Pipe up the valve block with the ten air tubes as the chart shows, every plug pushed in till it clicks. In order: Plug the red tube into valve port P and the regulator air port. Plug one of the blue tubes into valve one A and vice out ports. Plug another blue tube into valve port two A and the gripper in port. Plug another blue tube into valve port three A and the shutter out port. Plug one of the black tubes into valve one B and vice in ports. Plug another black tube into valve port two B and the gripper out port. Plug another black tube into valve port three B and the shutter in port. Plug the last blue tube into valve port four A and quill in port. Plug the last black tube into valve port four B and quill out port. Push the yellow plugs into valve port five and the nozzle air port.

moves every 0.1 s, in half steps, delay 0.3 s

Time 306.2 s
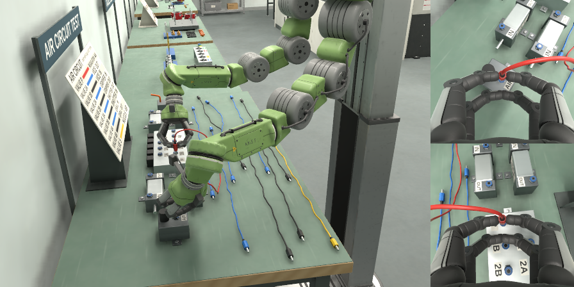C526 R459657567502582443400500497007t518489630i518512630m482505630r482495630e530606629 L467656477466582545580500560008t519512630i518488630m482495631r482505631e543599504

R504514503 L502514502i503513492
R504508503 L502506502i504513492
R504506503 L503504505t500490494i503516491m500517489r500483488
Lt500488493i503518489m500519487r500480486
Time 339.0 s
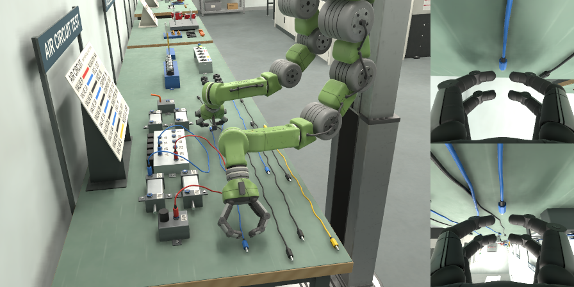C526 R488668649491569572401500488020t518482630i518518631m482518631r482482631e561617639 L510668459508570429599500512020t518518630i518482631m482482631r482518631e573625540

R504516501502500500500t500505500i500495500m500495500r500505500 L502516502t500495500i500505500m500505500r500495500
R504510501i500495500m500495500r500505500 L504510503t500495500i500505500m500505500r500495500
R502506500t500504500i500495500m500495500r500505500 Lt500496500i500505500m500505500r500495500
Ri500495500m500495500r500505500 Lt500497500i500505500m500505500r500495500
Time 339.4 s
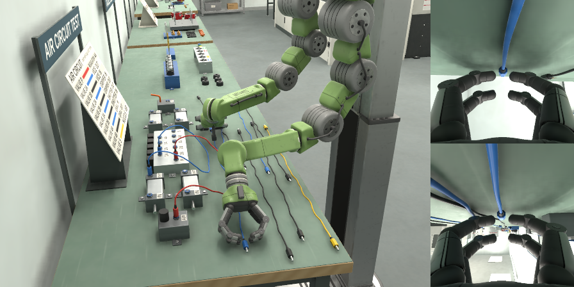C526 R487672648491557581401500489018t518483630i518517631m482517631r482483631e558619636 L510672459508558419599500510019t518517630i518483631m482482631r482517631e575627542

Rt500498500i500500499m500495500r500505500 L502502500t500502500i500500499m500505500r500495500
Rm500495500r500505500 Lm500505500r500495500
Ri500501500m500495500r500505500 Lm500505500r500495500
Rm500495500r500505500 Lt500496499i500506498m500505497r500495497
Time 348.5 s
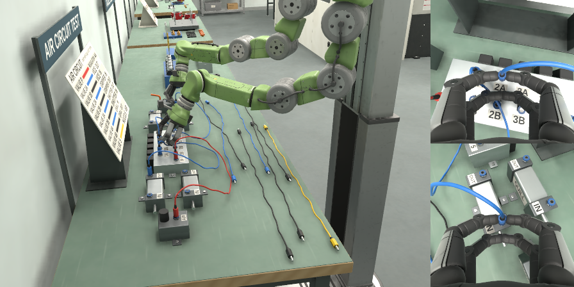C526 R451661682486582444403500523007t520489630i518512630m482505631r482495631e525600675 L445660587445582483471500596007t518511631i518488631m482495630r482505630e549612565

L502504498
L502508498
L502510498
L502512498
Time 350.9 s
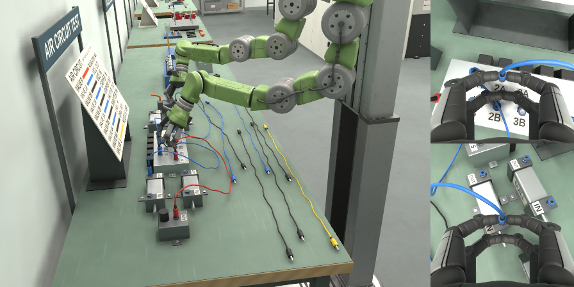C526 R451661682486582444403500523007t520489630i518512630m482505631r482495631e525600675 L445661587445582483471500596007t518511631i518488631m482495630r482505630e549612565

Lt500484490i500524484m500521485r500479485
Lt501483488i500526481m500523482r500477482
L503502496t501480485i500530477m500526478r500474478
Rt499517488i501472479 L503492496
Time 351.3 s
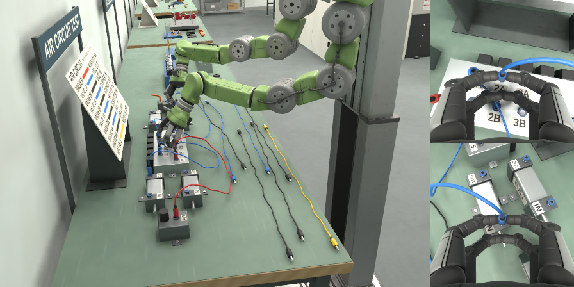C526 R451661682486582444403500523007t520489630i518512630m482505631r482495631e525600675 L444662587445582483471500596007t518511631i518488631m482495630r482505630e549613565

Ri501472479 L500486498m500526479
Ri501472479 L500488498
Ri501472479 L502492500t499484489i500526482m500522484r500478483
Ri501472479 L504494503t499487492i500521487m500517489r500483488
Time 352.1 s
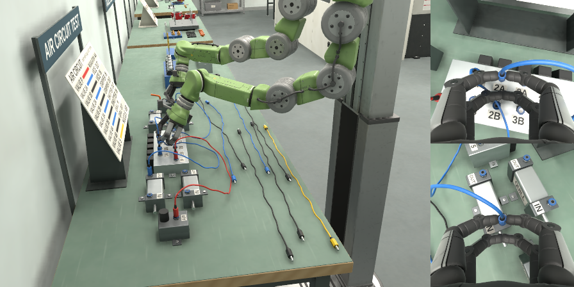C526 R451661682486582444403500523007t519489630i518512630m482505631r482495631e525600675 L445660588445582484471500596007t519511631i518488631m482495630r482505630e549612565

Ri502472479 L502510498
Ri502472479 L502512498
Ri502472479 L502512498
Ri502472479 Lt500488492i500519488m500516489r500484489
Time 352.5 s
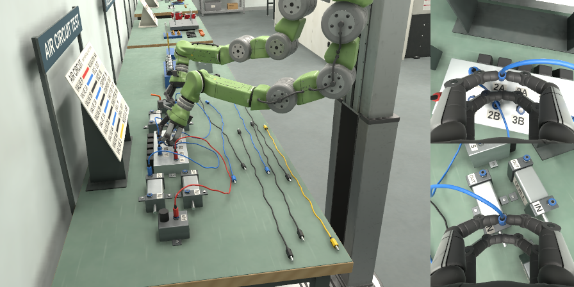C526 R451661681486582444403500523007t519489630i518512630m482505631r482495631e525600675 L445661588445582484472500596007t519511631i518488631m482495630r482505630e549612565

Ri502472479 Lt500486491i500522486m500518487r500481487
Ri502472479 Lt500484489i500524483m500520484r500479484
Ri502472479 Lt500483488i500527481m500523482r500477482
Ri502472479 L502502500t500481485i500530477m500526478r500474478
Ri502472479 L502492500
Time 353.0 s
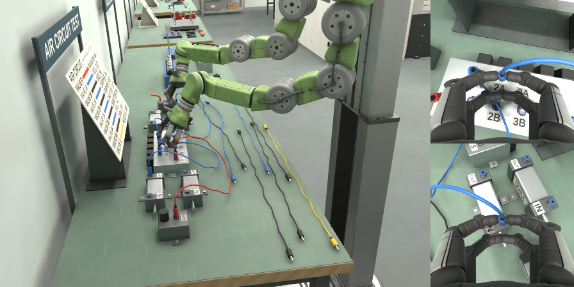C526 R451661681486582444403500523007t519489630i518512630m482505631r482495631e525600675 L445662587445582483471500596007t519511631i518488631m482495630r482505630e549613565

Ri502472479 L502486500
Ri502472479 L502488500
Ri502472479 L503492496t499484489i500526482m500522484r500478483
Ri502472479 L503494492t499487492i500521487m500517489r500483488
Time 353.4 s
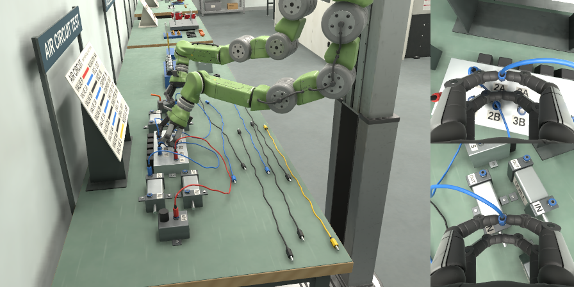C526 R451661681486582444403500523007t519489630i518512630m482505631r482495631e525600675 L445661588445582483471500596007t519511631i518488631m482495630r482505630e549612565

Ri502472479 L503498492t499490494i500517491m500513492r500487492
Ri502472479 L503500494t500490494
Ri502472479 L503504496i500517490
Ri502472479 L502508498
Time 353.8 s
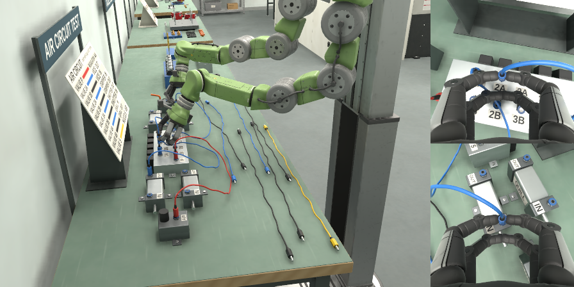C526 R451661682487582444403500523007t519489630i518512630m482505631r482495631e525600675 L445660587445582484472500596007t518511631i518488631m482495630r482505630e549612565

Ri502472479 L502510498
Ri502472479 L502512498
Ri502472479 L503512496t500489493i500518489m500514490r500485490
Ri502472479 Lt500487492i500521487m500517488r500482488
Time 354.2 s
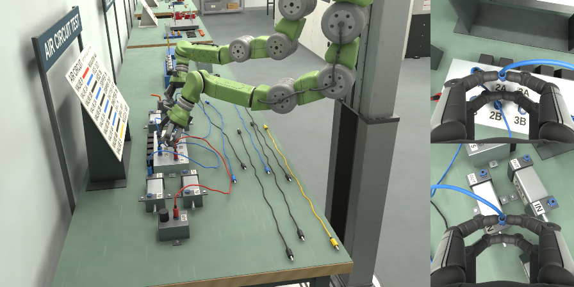C526 R451661681486582444403500523007t519489630i518512630m482505631r482495631e525600675 L445661587445582483471500596007t518511631i518488632m482495630r482505631e550613564

Ri502472479 Lt500485490i500523485m500519486r500480485
Ri503472479 Lt500483488i500526482m500522483r500478483
Ri503472479 Lt500482487i500528479m500524481r500476480
Ri503472479 L505502497t500480485i500530477m500526478r500474478
Ri503472479 L505494497
Ri503472479 L503488496
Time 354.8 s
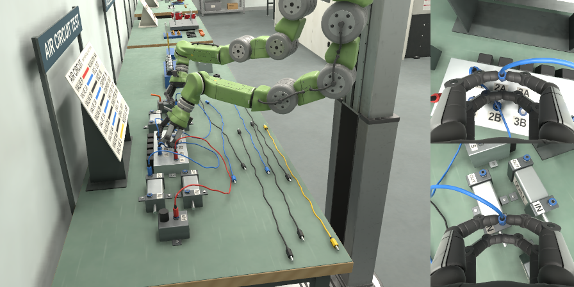C526 R451661682486582444403500523007t519489630i518512630m482505631r482495631e525600675 L445662587445582484472500596007t518511631i518488631m482495630r482505630e550613564

Ri503472479 L503486496
Ri503472479 L502490500t500483488i500526481m500522483r500477482
Ri503472479 L503496505t500487491i500521487m500517488r500482488
Ri503472479 L505498505t500490493i500517490m500513491r500486491
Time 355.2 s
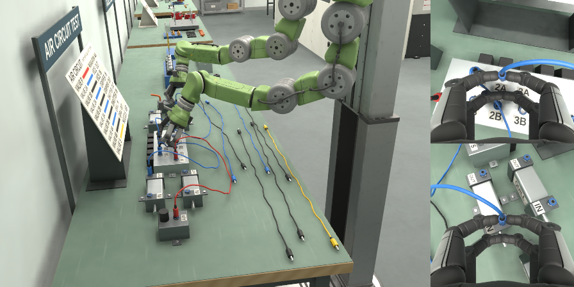C526 R451661681487582444403500523007t519489630i518512630m482505631r482495631e525600675 L445661587445582483472500596007t518511631i518488632m482495630r482505630e550613564

Ri503472479 L504500503
Ri503472479 L502502500
Ri503472479 L502506498
Ri503472479 L502510498
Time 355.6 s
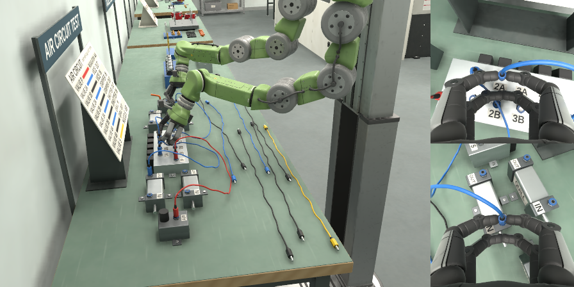C526 R451661681487582444403500523007t519489630i518512630m482505631r482495631e525600675 L445660588445582483471500596007t518511631i518488632m482495630r482505630e550612565

Ri503472479 L502512498
Ri503472479 L504514499t500488493i500518489m500515490r500485490
Ri503472479 Lt500486492i500521487m500517488r500482488
Rt499517487i503472479 Lt500485491i500523485m500520486r500480486
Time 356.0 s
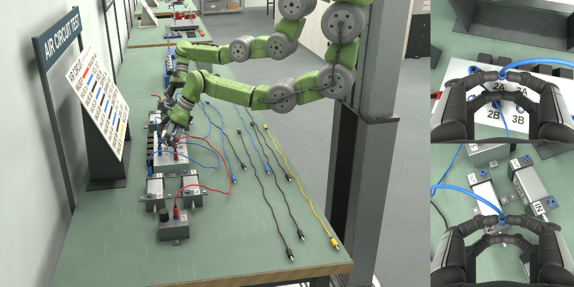C526 R451661681487582444403500523007t519489630i518512630m482505631r482495631e525600675 L445661588445582484471500596007t518511631i518488632m482495630r482505630e550612565

Ri503472479 Lt500483489i500526482m500522483r500478483
Ri503472479 Lt500482487i500528480m500524481r500476480
Rt501517488i503472479 Lt500480485i500530477m500526478r500474477
Ri503472479 L503510496t500480486r500474478
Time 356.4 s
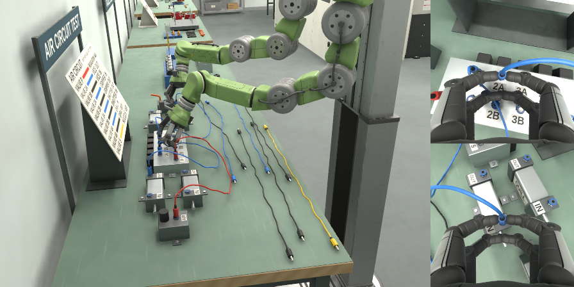C526 R451661681486582444403500523007t519489630i518513630m482505631r482495631e525600675 L445661588444581484471500596007t519511631i518488631m482495630r482505630e550613565

Ri503472479 L503502496
Ri503472479 L504494499
Ri503472479 L502490498
Ri503472479 L502488498t499481487i500528479m500524481r500475480
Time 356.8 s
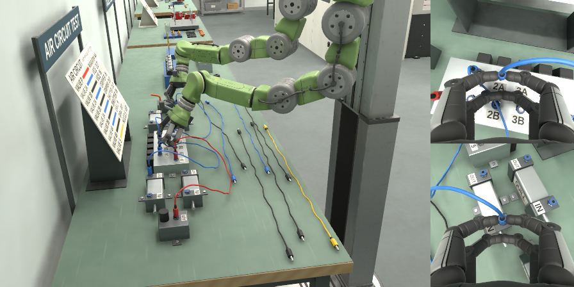C526 R451661681486582444403500523007t518489630i518513630m482505631r482495631e525600675 L445661588444581484472500596007t519511630i518488631m482495630r482505630e550613565

Ri503472479 L503492492t499485490i500524484m500520486r500480485
Ri503472479 L506498491t499489493i500519489m500515491r500485490
Ri503472479 Lt500490494i500517491m500513492r500486492
Ri503472479 L503502496i500517490r500486491
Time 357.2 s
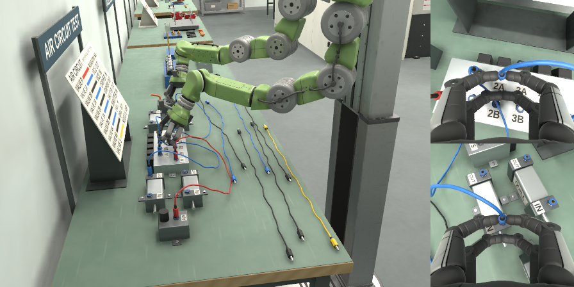C526 R451662682487582444403500523007t519489630i518512630m482505631r482495631e525600675 L445660588445582484472500596007t519511631i518488631m482495630r482505630e550612565

Ri503472479 L500504498
Ri503472479 L502508498
Ri503472479 L502512498
Ri503472479 L503514496
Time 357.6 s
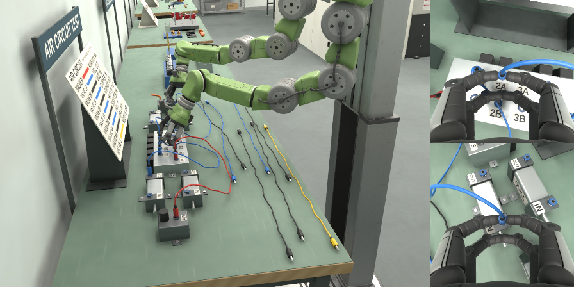C526 R451661682487582444403500523007t519489630i518512630m482505631r482495631e525600675 L446660587445582484472500596007t518511631i518488632m482495630r482505631e550613564

Ri503472479 L505514497t500488492i500520488m500516489r500484488
Rt499517487i503472479 Lt500486491i500522486m500519487r500481486
Ri503472479 Lt500484489i500525483m500521484r500479483
Ri503472479 Lt500482488i500527481m500523482r500477481
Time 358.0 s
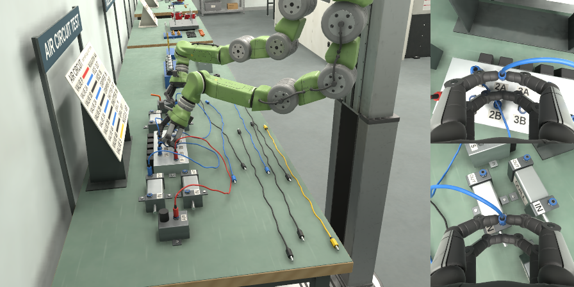C526 R451661681486582444403500523007t519489630i518513630m482505631r482495631e525600675 L445661587445582483471500596007t518511631i518488631m482495630r482505631e550613564

Rt501514491i504476483m500476481r500524481 Lt500481486i500529478m500525479r500475478
Rt501511494i504481488m500481487r500519486 Lt500480485i500530477m500526478r500474477
Rt501508496i504485492m500485491r500515490 L505508497
Rt501510494i504483489m500483488r500518488 L505500497
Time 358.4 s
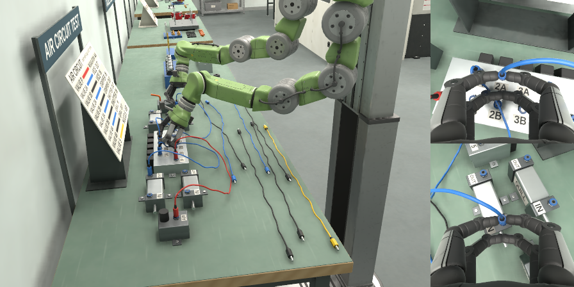C526 R451661681487582444403500523008t517489630i518513630m482505631r482495631e525600675 L446661587444581484471500596007t518511631i518488631m482495630r482505630e550613564

Rt501512492i503480487m500480485r500520485 L503494496
Rt500514491i503478485m500478483r500523483 L503490496
Rt500515490i503476483m500476481r500525480 L500490500t500483488i500527481m500523482r500477482
Rt500517488i503473480m500474478r500527477 L493494503t500486491i500522486m500518487r500482487
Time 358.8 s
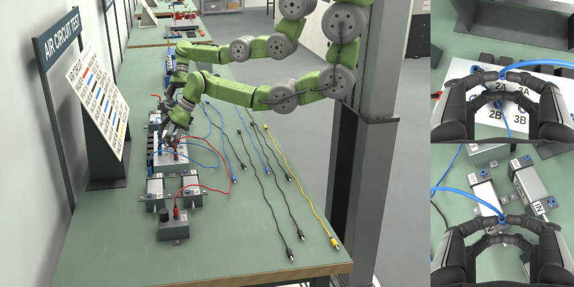C526 R451661681487582444403500523007t518489630i518512630m482505631r482495631e525600675 L446661587445582483472500596007t518511631i518488631m482495630r482505630e550613564

Ri503474480 L491498502t500490494i500517491m500513492r500486492
Rt500513491i503478485m500478483r500522483 L496500501i500517490r500486491
Rt500511493i503480488m500480486r500520486 L500500500
Rt500513491i503478485m500478483r500522483 L502506498
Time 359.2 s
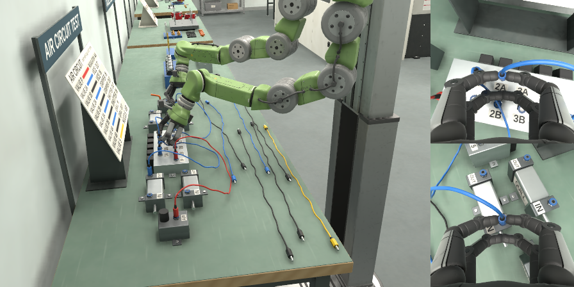C526 R451661681487582444403500523007t518489630i518512630m482505631r482495631e525600675 L445660587445582484472500596007t518511631i518488631m482495630r482505630e549612565

Ri503478485 L502510498
Rt500509494i503483489m500483488r500517488 L502512498
Rt501508495i503485491m500485490r500515490 L504514499t500489493i500518489m500515490r500485490
Ri503485491 Lt500487492i500521487m500517488r500482487
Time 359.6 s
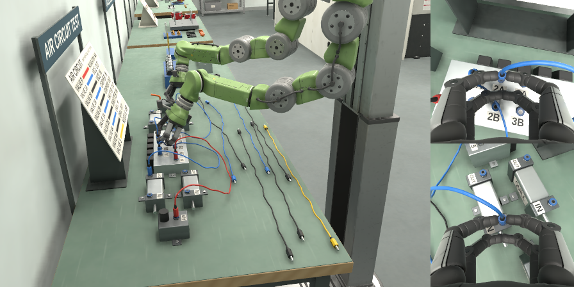C526 R451661681487582444403500523007t518489630i518512630m482505631r482495631e525600675 L444660588445582484472500596007t518511631i518488632m482495630r482505631e549612565

Rt500509495i503484490m500484489r500516489 Lt500485490i500524485m500520485r500480485
Rt500511493i503481488m500481487r500519486 Lt500483489i500526482m500522483r500478482
Ri503482488m500482487 Lt500482487i500528480m500524480r500476480
Rt500509494i503483490m500483488r500518488 L505508497t500480486i500530477m500526478r500474477
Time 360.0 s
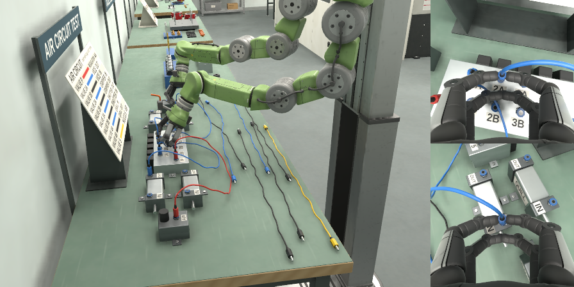C526 R451661681487582444403500523008t518489630i518513631m482505631r482495631e525600675 L444661588444581484471500596007t518511631i518488631m482495630r482505631e549612565

Rt500509495i503484491m500484490r500517489 L505500497
Ri503484491r500516489 L503494496
Ri503484490m500484489 L502490498
Rt500511493i503481488m500481486r500519486 L503490496t501483488i500527481m500523482r500477482
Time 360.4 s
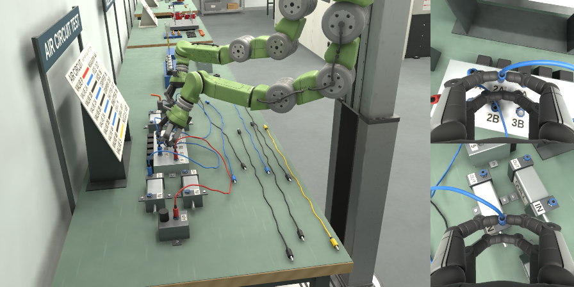C526 R451661681487582444403500523007t518489630i518512630m482505631r482495631e525600675 L444661588444581484471500596007t518511631i518487631m482495630r482505630e549612565

Rt500512492i503479486m500479484r500522484 L505494493t501487491i500522486m500518487r500482487
Rt500509494i503483490m500483488r500517488 L504498491t500490493i500517490m500513491r500486491
Rt500508495i503485491m500485490r500515490
Ri503485491 L503502496
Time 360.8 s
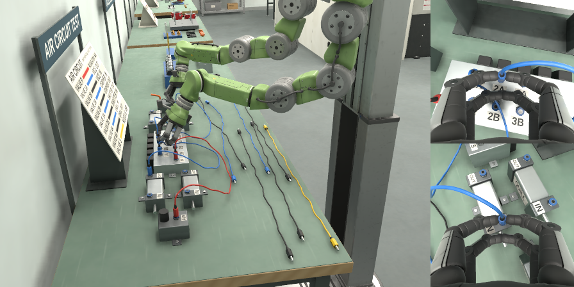C526 R451661681487582444403500523007t518489630i518512630m482505631r482495631e525600675 L444660587445582484472500596007t518511631i518487631m482495630r482505630e549612565

Ri503486492 L502506498
Ri503486491 L502510498
Ri503485491 L502512498
Ri503485491 L502514498t500489493i500518489m500515490r500485490
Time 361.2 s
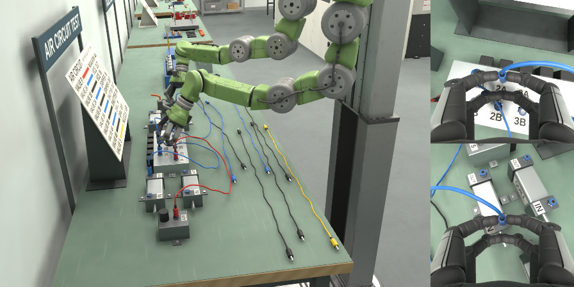C526 R451661681487582444403500523007t518489630i518512630m482505631r482495631e525600675 L444660586445582484472500596007t518511631i518488632m482495630r482505631e549612564

Ri503485491 Lt500487492i500521487m500518488r500482488
Rt500510494i503483489m500483488r500518487 Lt501485491i500524485m500520486r500480485
Rt500512492i503480487m500480485r500520485 Lt501483489i500526483m500522483r500478483
Rt500513491i503478485m500478483r500523482 Lt500482487i500528480m500524480r500476480
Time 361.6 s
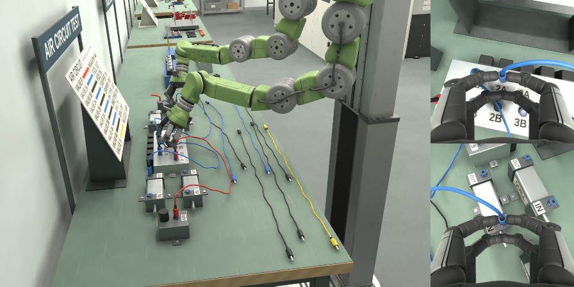C526 R451661681487582444403500523008t518489630i518512630m482505631r482495631e525600675 L444661587444581483471500596007t518511631i518488631m482495630r482505631e549612564

Rt500510494i503482489m500482488r500518487 Lt500480486i500530477m500526478r500474477
Rt500508495i503485491m500485490r500515490 L503506496
Ri503485491 L503498496
Ri503485492 L502488498
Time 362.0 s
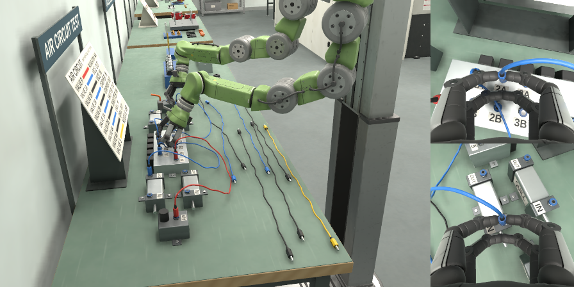C526 R451661681486582444403500523007t518489630i518513630m482505631r482495631e525600675 L444661587444581483471500596007t519511631i518487631m482495630r482505630e549612564

Ri503486492 L502478498
Rt501510494i503483489m500483488r500518487 L502474498t499482487i500528480m500524481r500476481
Rt501512493i503480487m500480485r500520485 L502474498t499486490i500524485m500519486r500480486
Rt500511493i503482488m500481486r500519486 L502482498t499489494i500518490m500514491r500486491
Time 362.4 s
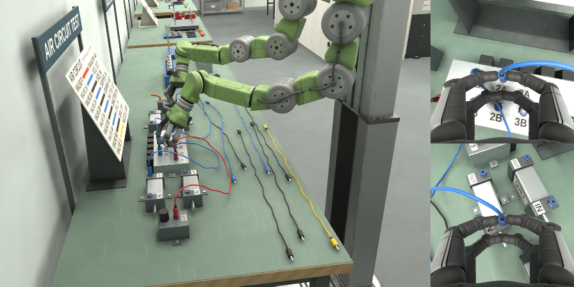C526 R451661681487582444403500523008t518489630i518512630m482505631r482495631e525600675 L445661586445582483472501596007t520510631i518487631m482495630r482505630e549612564

Rt500508496i503486492m500485491r500515490 Lt499490494i500517490m500513492
Ri503486492 L502498498
Ri503486492 L502498498
Rt500508495i503486492m500485490
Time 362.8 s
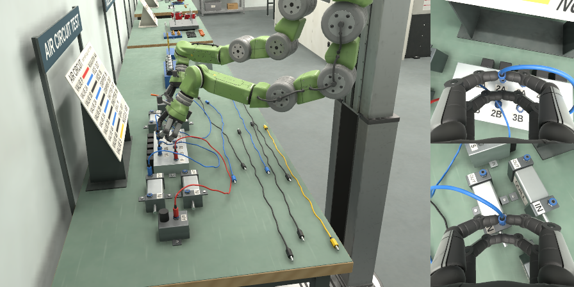C526 R451662681487582444403500523007t519489630i518512630m482505631r482495631e525600675 L444656587445582484472500596007t519511631i518487632m482495630r482505630e549611564

Ri503486492 L504504499
Ri503486492 L506510503
Ri503486492 L506516503
Ri503486492 L504516501
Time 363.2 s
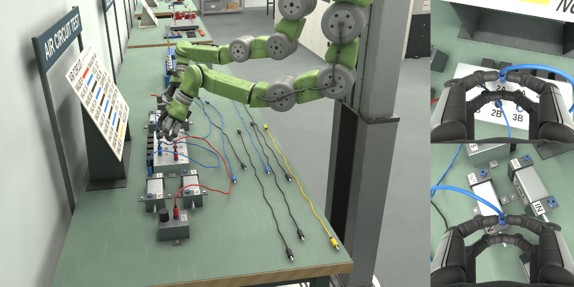C526 R451662681487582444403500523008t519489630i518512630m482505631r482495631e525600675 L444655587445582484472500596007t518511631i518487632m482495630r482505631e549611564

Ri503486492 L502514498
Ri503486492 L502512498
Ri503486492 L502512498
Ri503486492 L502512498
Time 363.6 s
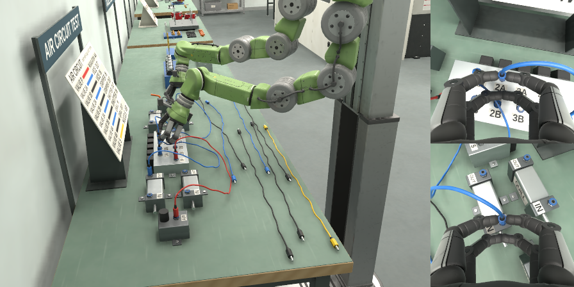C526 R451662681487582444403500523008t518489630i518512630m482505631r482495631e525600675 L445659587445582483471500596007t518511631i518487632m482495630r482505631e549612565

Ri503486492 L502510498
Ri503486492 L502512498t501489493i500519489m500515490r500485490
Ri503486492 Lt501487492i500521487m500518488r500482488
Ri503486492 L505508497t500485490i500524484m500520486r500480485
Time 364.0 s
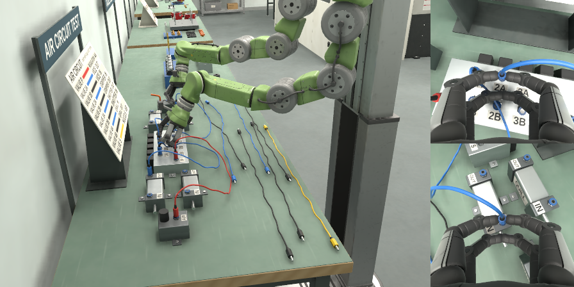C526 R451662681487582444403500523008t518489630i518512630m482505631r482495631e525600675 L445661587445582484472500596007t518511631i518488632m482495630r482505631e549612565

Rt500510494i503483490m500483488r500518488 Lt500483488i500526482m500522483r500478483
Rt500509495i503484491m500484489r500517489 Lt500482487i500528479m500524481r500476480
Rt500508495i503486492m500485490r500515490 L503508496t500480485i500530476m500526478r500474477
R502502498i503486492 L503510496
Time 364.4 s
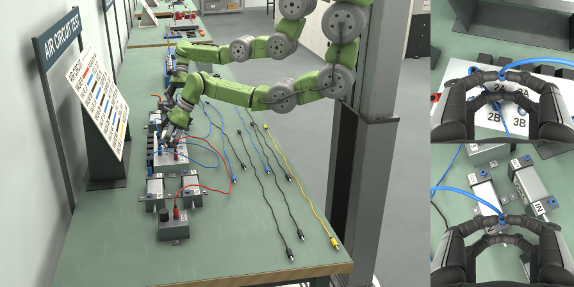C526 R451661681487582444403500523008t518489630i518512630m482505631r482495631e525600675 L445662587445582483472500596007t519511631i518487632m482495630r482505630e550613565

R503508496i503486491 L503516496
R503514496t500509495i503484491m500484489r500517489 L503520496
R503520496t500511494i503482489m500481487r500519486 L501522496
R503520496505500497500t500512493i502479487m500479484r500522484 L503524496501500494500
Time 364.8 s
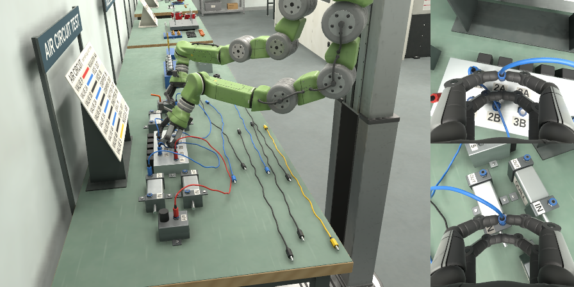C526 R451662681486582444403500523008t518489630i518512630m482505631r482495631e525600675 L445662587445582483472500596007t519510631i518487631m482495630r482505630e550613565

R501518496511500494500t500514491i502477485m500477482r500524481 L503526496505500485500
R500514498517500495500t500515490i502474482m500475479r500526478 L505526497506500477500
R502512498521500494500t500517488i502472479m500473476r500528475 L507528497507500475500
R502512498517500495500i502472479 L507524497506500479500
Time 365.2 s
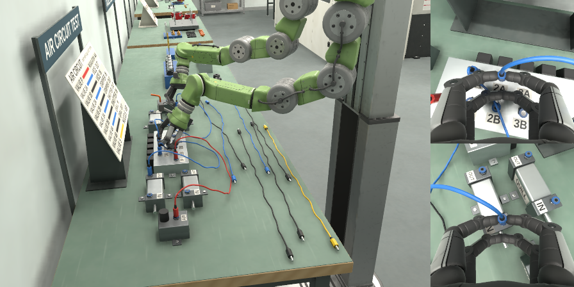C526 R451663681486582444403499523008t518489630i518513630m482505631r482495631e524601675 L445663587444581483472500596007t518510631i518487631m482495630r482505630e549613565

Ri502472480r500528476
Ri502472480
Ri502472480
Ri502472480
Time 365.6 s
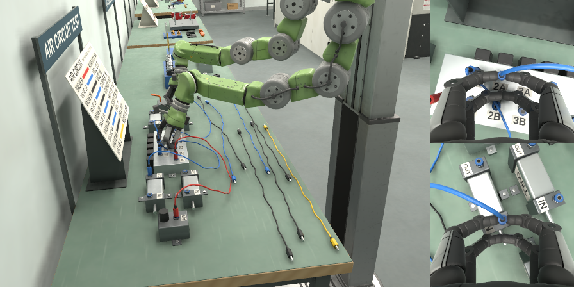C526 R451664682489589456403499523008t519489629i518513630m482505631r482495631e525602672 L445664587456589487472500596007t519510631i518487631m482495630r482505630e543608566

Ri502472480
Ri502472480
Ri502472480
R502514498505500497500i502472480 L507524497503500492500
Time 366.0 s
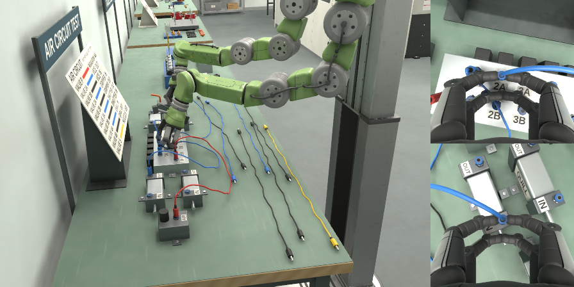C526 R451664682488589456403499523008t519489629i518513630m482505631r482495631e525602672 L445664587457589487472500596007t519510631i518487631m482495630r482505630e543608566

R502516498507500495500i502472480 L507526497504500489500
R502518498509500496500i502472480 L507528497505500487500
R502516498509500496500i502472480 L507532497505500487500
R502514498i502472480
Ri502472480 L507532497501500492500
Ri502472480
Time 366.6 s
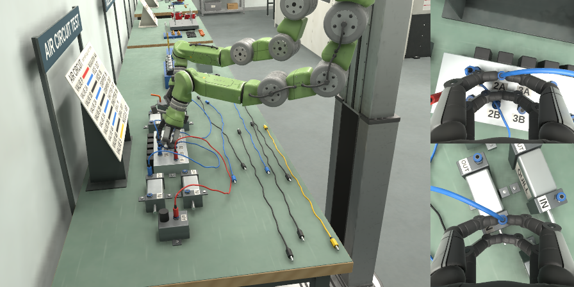C526 R451665682490591459403499523008t519489629i518513630m482505631r482495631e525602671 L445664588460591488471500596007t519510631i518487631m482495630r482505630e541607566

Ri502472480
Ri502472480
Ri502472480
Rt500515490i502475483m500476480r500524480 Lt500481486i500530478r500474478
